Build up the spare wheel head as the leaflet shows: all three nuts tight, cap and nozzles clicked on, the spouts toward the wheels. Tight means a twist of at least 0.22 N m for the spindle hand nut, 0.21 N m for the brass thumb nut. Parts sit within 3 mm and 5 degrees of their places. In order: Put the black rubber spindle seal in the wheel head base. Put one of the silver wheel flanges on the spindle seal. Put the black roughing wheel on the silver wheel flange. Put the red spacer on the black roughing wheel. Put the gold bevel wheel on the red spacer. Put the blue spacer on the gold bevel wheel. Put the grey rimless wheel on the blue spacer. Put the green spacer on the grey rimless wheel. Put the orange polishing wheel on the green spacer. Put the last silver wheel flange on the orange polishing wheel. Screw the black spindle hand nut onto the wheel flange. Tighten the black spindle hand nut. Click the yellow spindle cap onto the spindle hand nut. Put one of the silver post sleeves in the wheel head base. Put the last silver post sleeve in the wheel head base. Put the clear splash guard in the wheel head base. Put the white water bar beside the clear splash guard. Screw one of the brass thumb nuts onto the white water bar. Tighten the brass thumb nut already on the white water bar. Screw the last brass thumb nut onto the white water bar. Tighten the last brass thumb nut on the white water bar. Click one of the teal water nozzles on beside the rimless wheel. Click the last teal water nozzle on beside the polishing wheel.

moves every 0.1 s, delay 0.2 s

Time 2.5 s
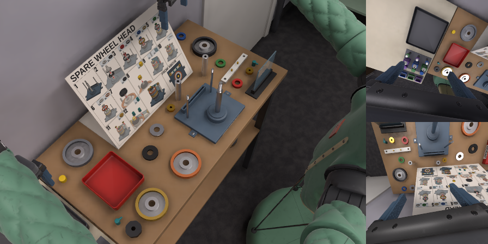C558 R488683463500600500453500412110e579682532 L415681313500600500547500588110e516638236

R502499500 L502498500
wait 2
Re496501499 L502499501e493497506
Le493496506
R502499501e497499500 Le493495505
Re497499500 Le492495505
Re497498500 Le492493505
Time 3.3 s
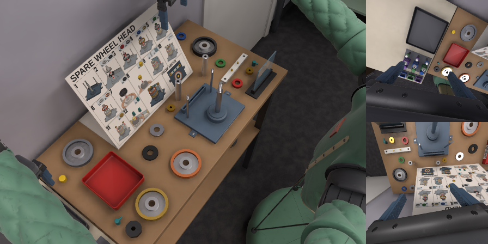C558 R488683463500600500453500412110e579681532 L415682313500600500547500588110e516637235

Re497498500 Le492493505
Re497497500 Le492491504
Re497496501 Le492490504
Re498496501 Le492489504
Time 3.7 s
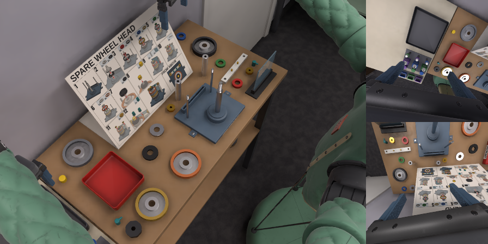C558 R488683463500600500453500412110e579679533 L415682313500600500547500588110e515634234

Re498495501 Le491489504
Re498494501 Le491488504
R501500500e497494501 Le491487504
R501500500e497494501 Le491487504
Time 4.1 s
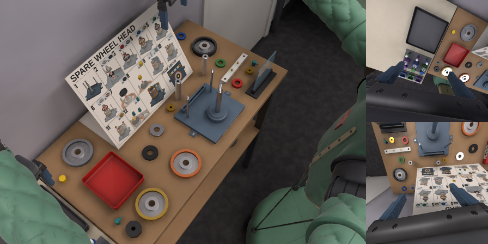C558 R488683463500600500453500412110e580676535 L415682313500600500547500588110e514630233

Re498493501 Le491486504
Re498494501 Le491486505
Re498494501 Le491486505
Re498493500 Le491486505
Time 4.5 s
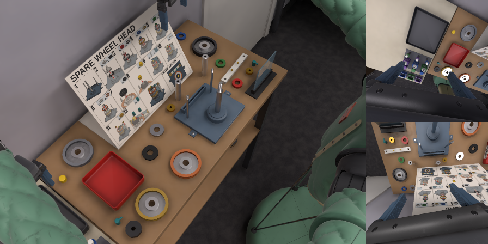C558 R488683463500600500453500412110e581672536 L415682313500600500547500588110e513624231

Re498493500 Le491486505
Re498494500 Le490486505
Re498493500 Le490485506
Re498492500 Le490485506
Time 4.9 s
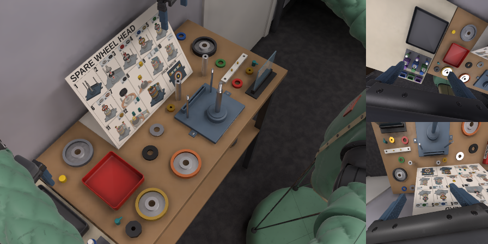C558 R488683463500600500453500412110e582668537 L415682313500600500547500588110e512619230

Re498493500 Le490485506
Re498492500 Le490484507
Re498493499 Le490485507
Re498493499 L502498500e490485507
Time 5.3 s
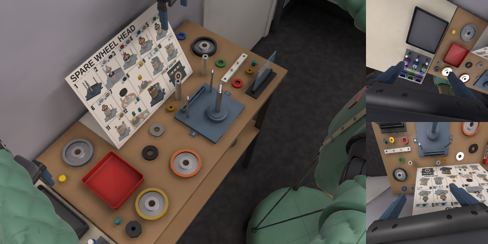C558 R488683463500600500453500412110e583664538 L414682313500600500547500588110e511612229

Re498493499 Le490485507
Re498492499 Le489485507
Re498492499 Le489484508
Re498492499 Le489483508
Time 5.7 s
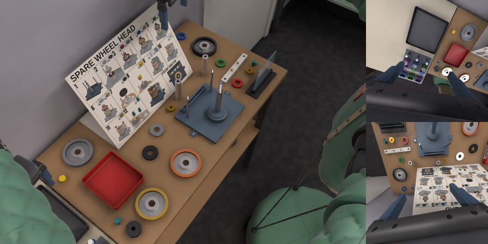C558 R488683463500600500453500412110e584659539 L415682313500600500547500588110e509606229

Re498492499 Le489484509
Re497492498 Le489485509
R502498500e497494498 L502497500e490487509
Re497495498 Le490489509
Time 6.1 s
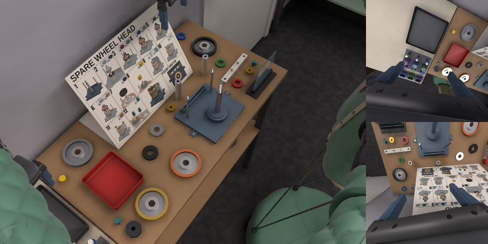C558 R488683463500600500453500412110e585655540 L415682313500600500547500588110e508600229

Re496496498 Le490490509
Re496497498 Le491491509
Re496498498 L502497500e491492509
Le491494509
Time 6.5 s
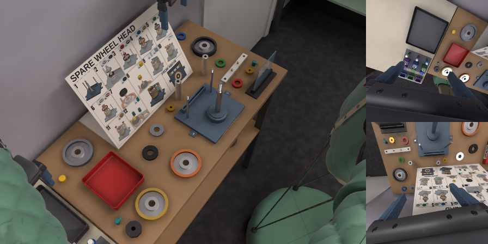C558 R488683463500600500453500412110e586651540 L415682313500600500547500588110e506595229

hold
Re496500497 Le492496509
hold
hold
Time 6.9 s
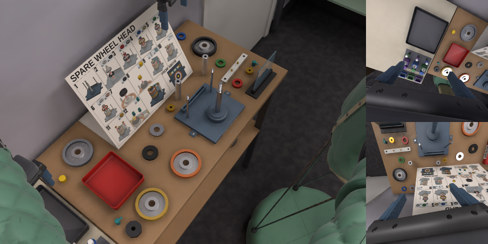C558 R488683463500600500453500412110e586650540 L415682313500600500547500588110e506593229

hold
hold
hold
Re496491498
Re497478499
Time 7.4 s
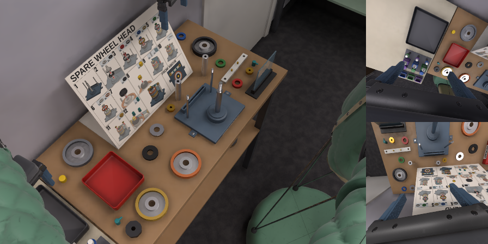C558 R488683463500600500453500412110e586650540 L415682313500600500547500588110e506593229

Re499473499 Le493499508
Re499473499
Re497473497
Re498474497
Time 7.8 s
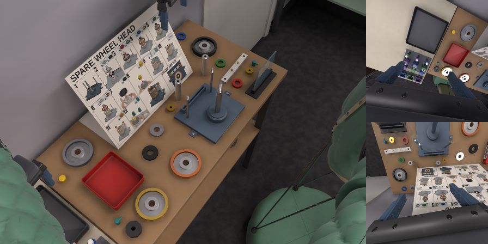C558 R488683462500600500453500412110e587641541 L415682313500600500547500588110e506593229

Re498473496
Re497474495
Re496475494
hold
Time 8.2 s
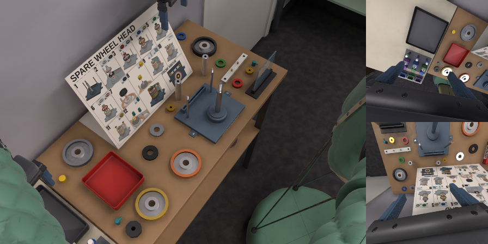C558 R488683463500600500453500412110e588628541 L415682313500600500547500588110e506593229

R502498501
hold
hold
hold
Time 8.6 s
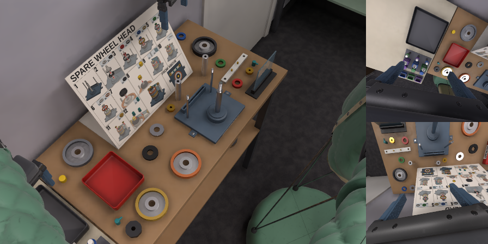C558 R488683463500600500453500412110e589621540 L415682313500600500547500588110e506593229

hold
R500504493499503499500
R498511484497508496493e480507490
R495523471495514493500e469513484
R492532460493519491493e462523480
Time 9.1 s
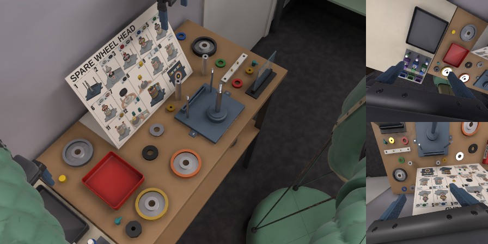C558 R488683462501600500452500412110e588622540 L415681313500600500547500588110e506593229

R491538452490522489500e459530477
R490538450489524490494
R490537450488524491500
R491536450487524492494
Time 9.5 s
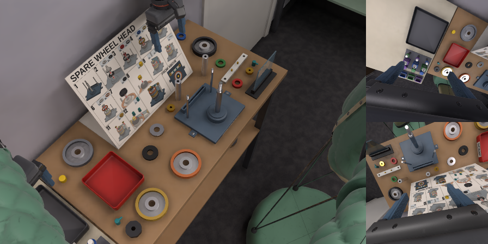C558 R484697445513598487430500428097e575629533 L414682313500600500547500588110e506592229

R489538449486525493500e476543481
R488538448486524495494e479543481
R486538448485524496500e484546483
R485537449485524498494
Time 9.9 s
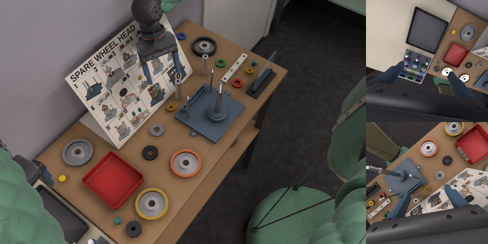C558 R479714423517592464409501458085e565644526 L415682313500600500547500588110e506592229

R485537450485525499500
R485535453485524500496
R487535457486521502500
R489532464488518503500
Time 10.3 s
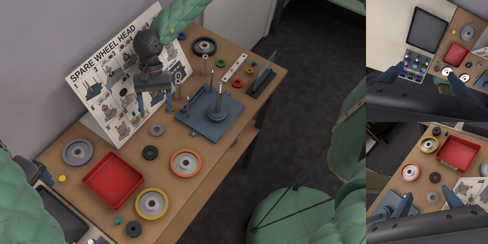C558 R473731400505581442400501493073e560663519 L414682313500600500547500588110e506593229

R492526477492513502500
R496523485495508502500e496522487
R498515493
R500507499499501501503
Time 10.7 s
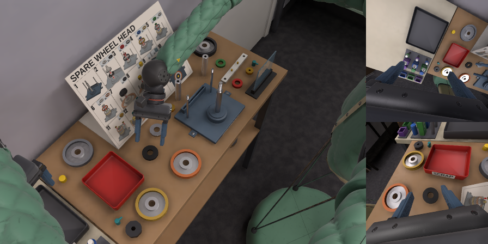C558 R467745385487570430402501519069e559678514 L415682313500600500547500588110e506593229

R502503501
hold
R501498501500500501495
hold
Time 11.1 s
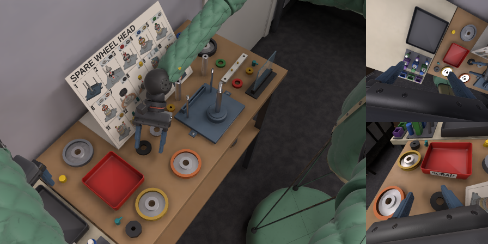C558 R467750383484568429402500522072e559681513 L414682313500600500547500588110e506592229

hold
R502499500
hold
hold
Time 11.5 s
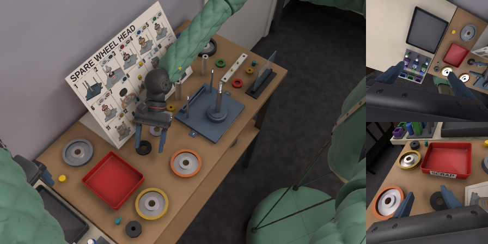C558 R466750383484568429402500522067e559681513 L415682313500600500547500588110e506592229

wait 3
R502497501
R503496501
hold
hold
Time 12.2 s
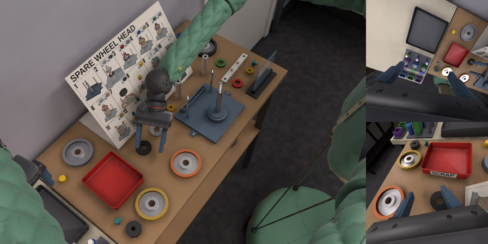C558 R467750383484568429402500522067e559681513 L414682313500600500547500588110e506592229

R496499504
R490500509
R488502512
R489505511501501500500
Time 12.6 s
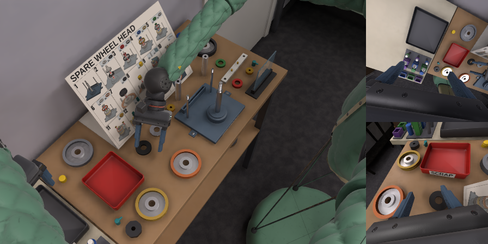C558 R465750384484568429402500522067e559681513 L415682313500600500547500588110e506592229

R493510507
R499513502500500500500
R501512500
R502509500500500500460
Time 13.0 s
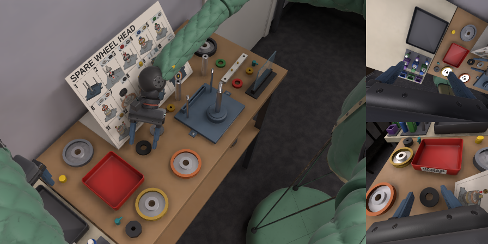C558 R461754388483569429403500523067e559684512 L414682313500600500547500588110e506592229

R501504501500500500460
R501500501500500500460
R501498500500500500460
R502498500500500500490
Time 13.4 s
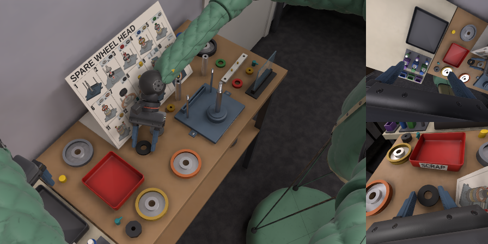C558 R461758388484568429403500522051e560687511 L415682313500600500547500588110e506592229

R502498500500500500490
R501498500500500501490
hold
hold
hold
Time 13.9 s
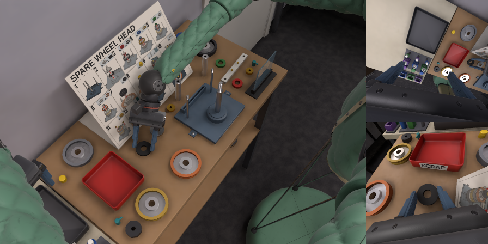C558 R461757388484568429403500522050e560687511 L414682313500600500547500588110e506592229

hold
R502495501
R502490501
R504480502500501500500
R508471504500503500500
R515462507500505500500e503473514
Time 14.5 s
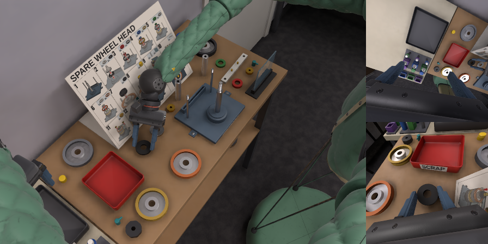C558 R461755388483568429403500523050e560686511 L414682313500600500547500588110e506592229

R522456510500506500500
R527451513500508500500
R531451514500509499500
R533450516500509500500
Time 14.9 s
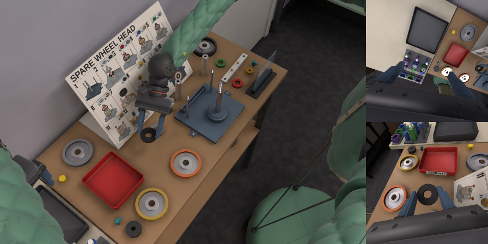C558 R468738392477569431405500531050e563673520 L414682313500600500547500588110e506592229

R534454517500509500500
R538458519500510500500
R542463520500510499500e532474523
R546471522500510499500e538482525
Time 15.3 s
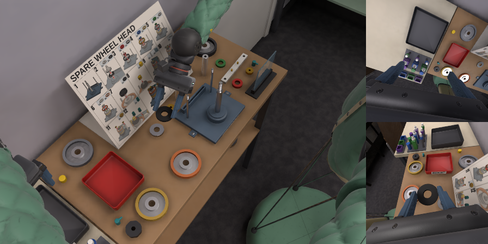C558 R482718399467569435410500545050e573655532 L415682313500600500547500588110e506592229

R549476524500510500500e543490524
R551484524500509500500e546499523
R552485525500509500500e550501522
R546494522499508499500e545507517
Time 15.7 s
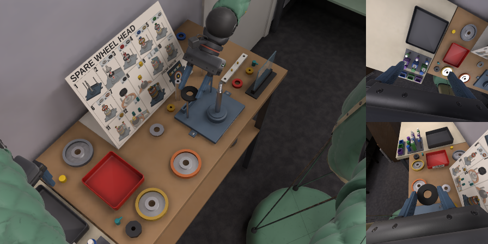C558 R502706409458569441419500558050e592647543 L414681313500600500547500588110e506593229

R537495518500507500500e537503513
R526501512500504500500
R517505507500503499500
R508503503
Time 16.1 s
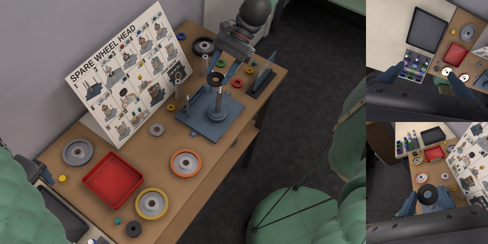C558 R520704418451568446426500567050e613647552 L415682313500600500547500588110e506592229

R503504501
hold
R502500501
hold
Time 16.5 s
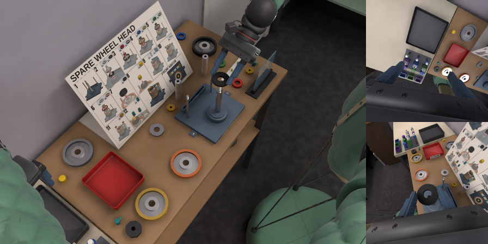C558 R522705419451569447427500568050e617649553 L414682313500600500547500588110e506593229

R502499500
hold
hold
hold
R501500500
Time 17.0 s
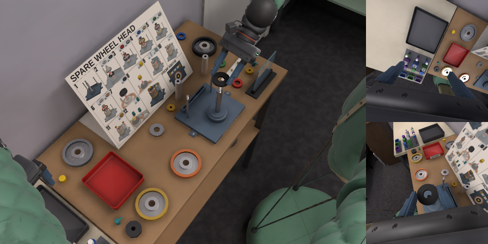C558 R522706420451569447427500568050e618650554 L415682313500600500547500588110e506593229

hold
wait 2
R502500500500500501500
R502502501
R502505502
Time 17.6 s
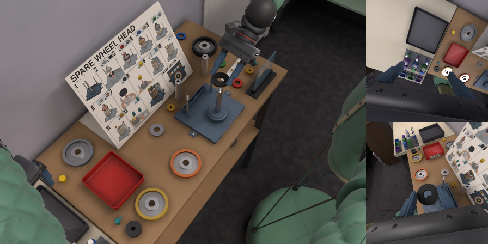C558 R522706420451569447427500568050e617650553 L415682313500600500547500588110e506593229

R503509502500500501500
R503513502
R502517501
R501519501e496509498
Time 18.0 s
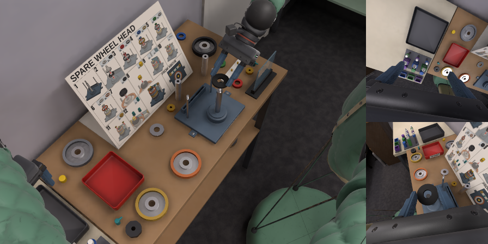C558 R523709420450568447427500568050e618652554 L415682313500600500547500588110e506593229

R502521500
R502523500
R502527500
R501528500e497519497
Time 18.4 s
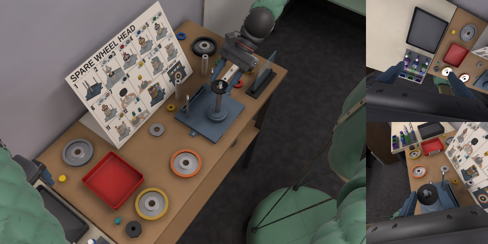C558 R523717420450568447427499568050e619657553 L414681313500600500547500588110e505592229

R502532500e496519496
R502534500e497520496
R501535500e498521496
R501530500e497519495
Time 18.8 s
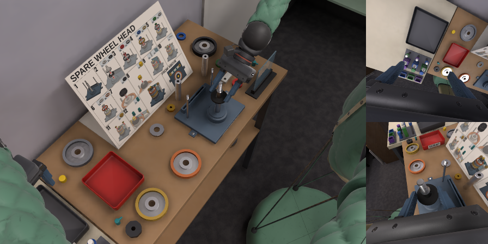C558 R523730420450568447427499568050e619666552 L415682313500600500547500588110e505593229

R502526500e498517496
R502520500e497513496
R501511500500500500515
R501504500500500500513
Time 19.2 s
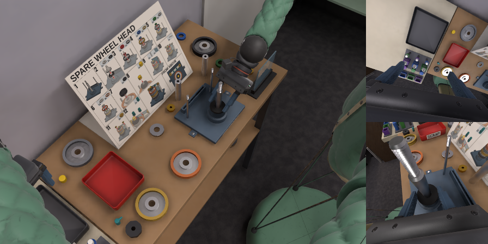C558 R523744420450568447427499568050e619675550 L415682313500600500547500588110e505593229

hold
hold
hold
hold
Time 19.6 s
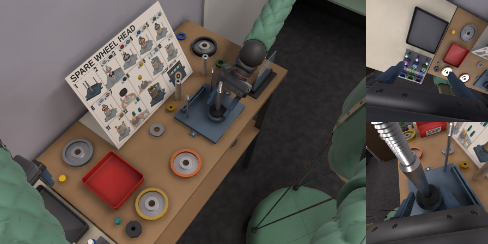C558 R523747420450568447427500568063e619677550 L414682313500600500547500588110e505593229

hold
R505494504
R509488509
R514479515
R518470520500501500500e522470511
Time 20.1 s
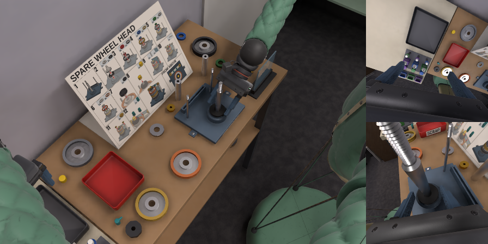C558 R524746421450568447427500568063e620677550 L414682313500600500547500588110e505593229

R518463524500502500500e527464512
R514460524500503500500e526464510
R508460524500504499500
R504462526500505499500
